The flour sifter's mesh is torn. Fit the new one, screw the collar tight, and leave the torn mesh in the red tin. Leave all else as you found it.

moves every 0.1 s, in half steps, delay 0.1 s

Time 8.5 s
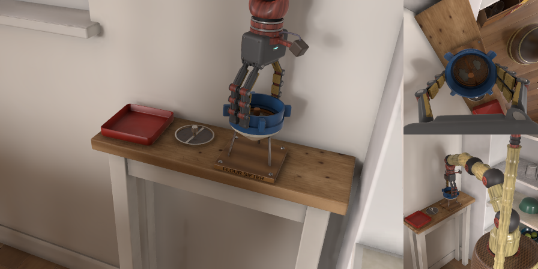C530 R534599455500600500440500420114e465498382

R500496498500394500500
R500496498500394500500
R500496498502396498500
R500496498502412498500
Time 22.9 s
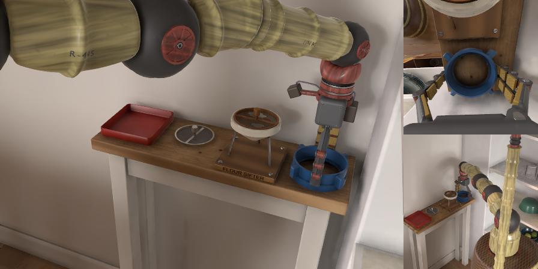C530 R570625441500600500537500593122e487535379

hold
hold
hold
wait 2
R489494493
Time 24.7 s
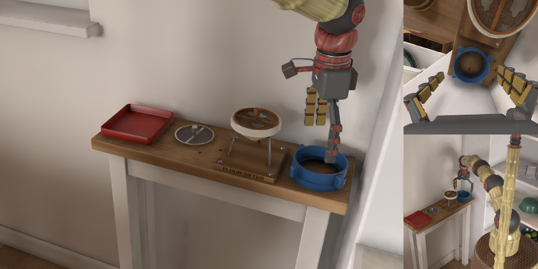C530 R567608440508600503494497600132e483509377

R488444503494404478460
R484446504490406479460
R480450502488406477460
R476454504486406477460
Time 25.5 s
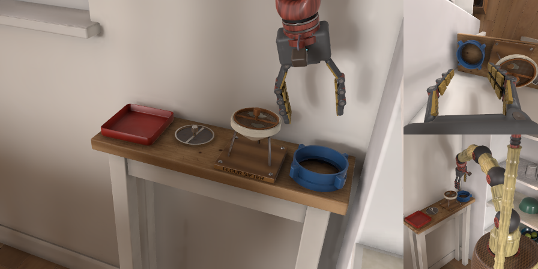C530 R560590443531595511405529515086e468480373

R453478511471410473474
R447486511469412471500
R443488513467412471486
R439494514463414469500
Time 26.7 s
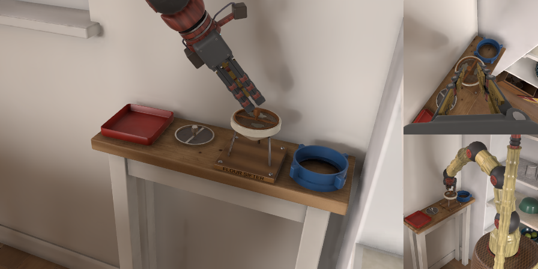C530 R527587451559578522528506404036e441464371

Re506488524
R498496498
R498498498
hold
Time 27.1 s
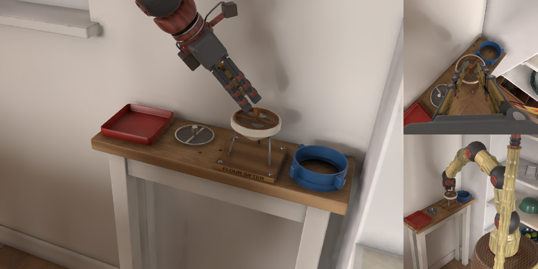C530 R526587451560577522535500406036e439464372

hold
hold
R500496500
R502498502
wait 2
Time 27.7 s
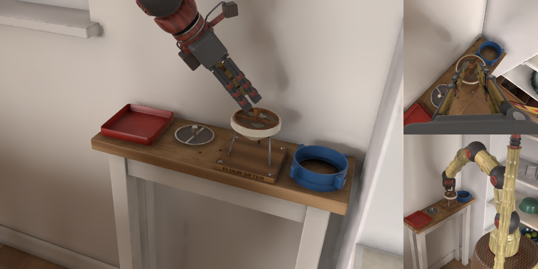C530 R526587452560577522535500406036e439464372

hold
R506506499500500500497
R516518504500500500493
R523528508
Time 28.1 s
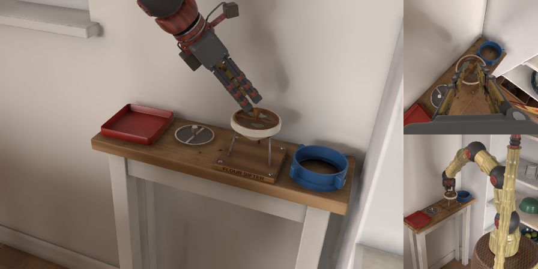C530 R527588452560577522535500406036e440465372

R525524510500500498489
R521522506
R516516504
R508508501502500500500
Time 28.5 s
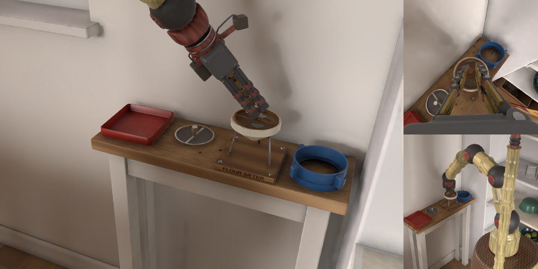C530 R532594454560577522535499406025e444470376

hold
hold
R496494498500500500475
hold
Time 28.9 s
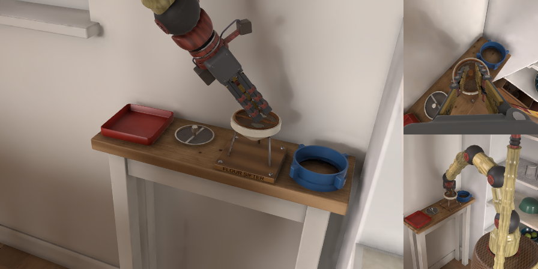C530 R533596454560577522535500406025e445472376

hold
hold
hold
R498496498
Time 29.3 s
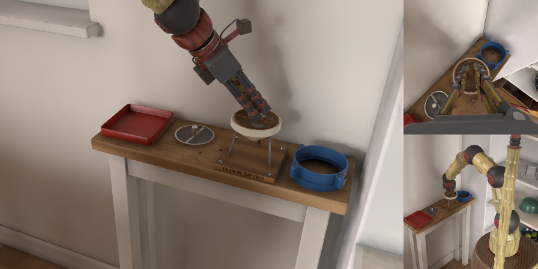C530 R533596455560577522535500406017e445472376

hold
hold
hold
hold
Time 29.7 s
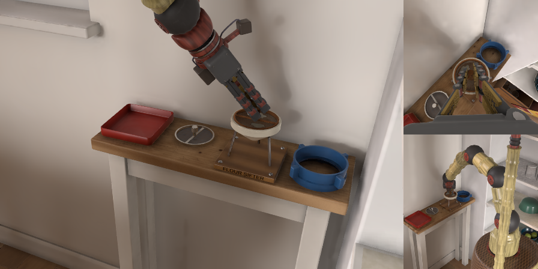C530 R533596455560577522535500406014e445472376

R494472501500496500500
R486452503500492500500
R460444518500490500500
R428462529500488502500
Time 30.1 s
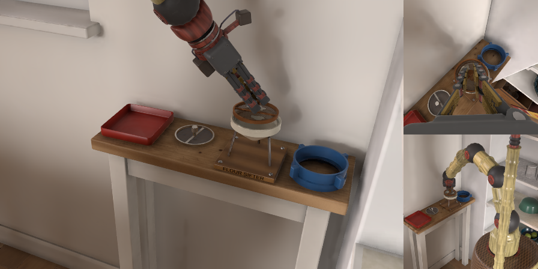C530 R532590455559577524538500407014e444469375

R408478543500486500500
R402492546498486500500
R400498544498486500500
R402496544500486502500
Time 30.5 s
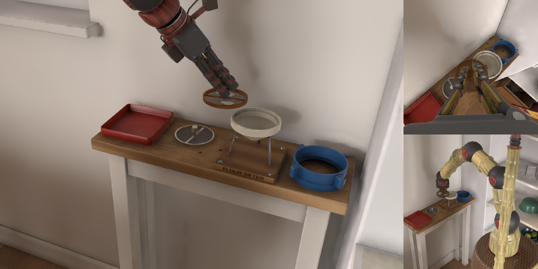C530 R514587464557577529546499411014e436464375

R402494544502486502500
R402496544500488502500
R402498544500488500500
R402496546500486500500
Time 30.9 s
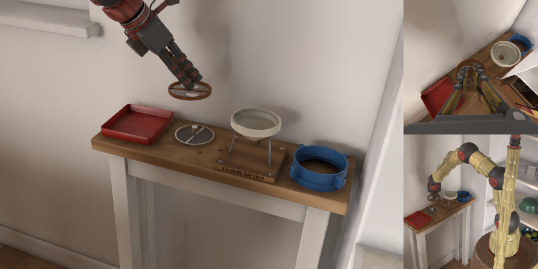C530 R494587473553578534554500416014e427462378

R402500546502486500500
R404506543502486500500
R409526539502486500500
R419546536500486500500
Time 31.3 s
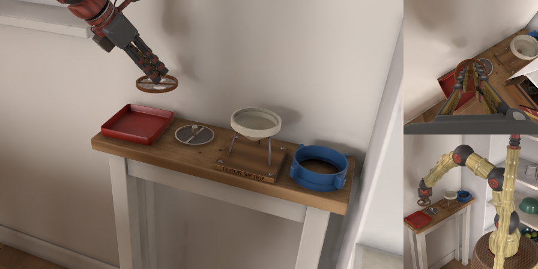C530 R474588482551577539562500421014e418463380

R438566528500488500500e486546544
R460576518502490500500
R480570506502492500500
R494552497502494502500
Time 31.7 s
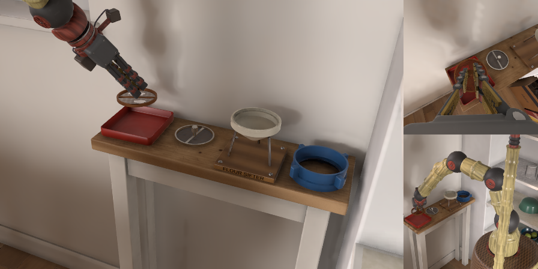C530 R462602488548577543567499426014e414471387

R500524496
hold
hold
hold
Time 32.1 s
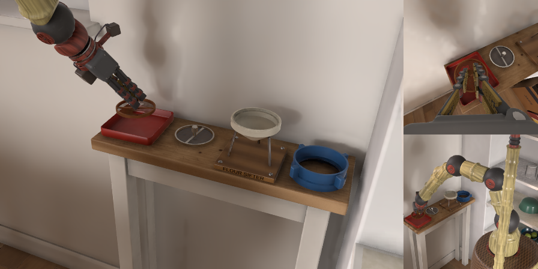C530 R462607488546577544569500427014e414476388

hold
hold
R502496496
R506496495
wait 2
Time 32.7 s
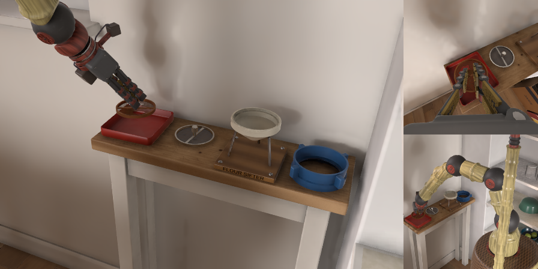C530 R462608488546577544569500427014e415476388

hold
R502514500
R504532504
R506548503
